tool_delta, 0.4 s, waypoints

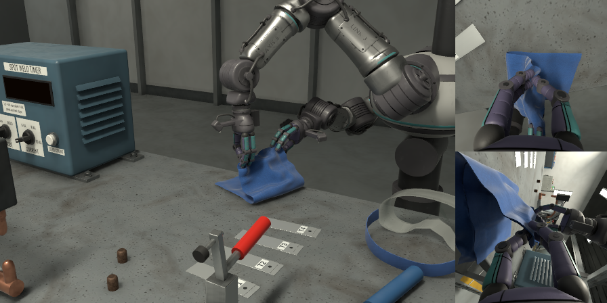R 100 329 965, -66 24 -71, -3 -96 -29, 0, tips 0 -4 97, 8 2 98, -8 5 98. L 29 336 901, 5 99 -9, -52 10 85, 0, tips 0 6 97, 8 -1 98, -8 -2 98. Camera 1272, -1 33 94, 100 2 0

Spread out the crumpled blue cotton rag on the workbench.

R465460496508489527500t500517490i500484492m500487494 L502544523511500500500t500483490i500514492m500514492
